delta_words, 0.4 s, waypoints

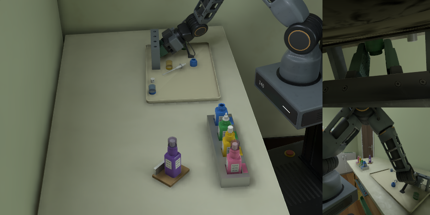R -49 1053 1838, -84 54 -10, 11 -1 -99, 28. Base. Camera 1082, -2 58 81, 100 3 0

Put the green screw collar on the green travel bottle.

R right 5 up 4 away 1 cw 1 tipright 1 close 27 B500500500
